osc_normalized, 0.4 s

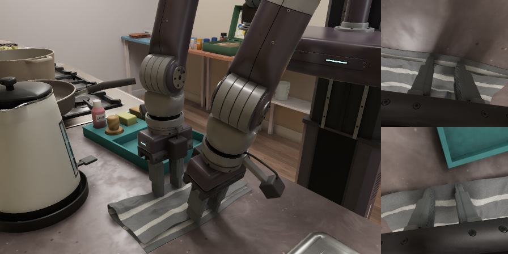R 478 -66 927, 1 0 -100, -100 -4 -1, 35. L 471 37 931, 1 -30 -96, 100 4 0, 34. Base. Camera 759 354 1276, -58 -71 -41, -78 63 0

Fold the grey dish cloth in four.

[-0.005, -0.002, -0.017, 0.000, 0.000, 0.000, 0.27, -0.004, -0.004, -0.023, 0.000, -0.006, 0.000, 0.27, 0.000, 0.000, 0.000]
